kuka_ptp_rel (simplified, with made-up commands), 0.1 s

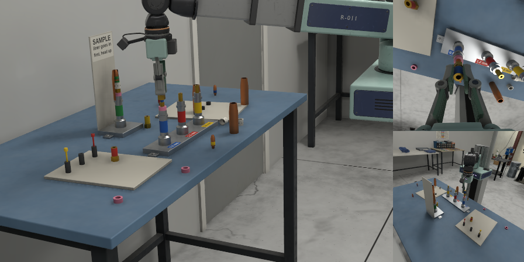R joints -33 98 96 120 0 -98 -167, 610 366 1009, 0 0 -100, 34 -94 0, 15. Torso joints 651. Camera -205 1782 1388, 43 -85 -29, -90 -44 -5

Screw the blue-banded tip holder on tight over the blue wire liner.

PTP_REL {A1 0.00, A2 -0.20, A3 -0.2, A4 -0.2, A5 0.00, A6 0.20, A7 0.00}
GRIP(7.9)
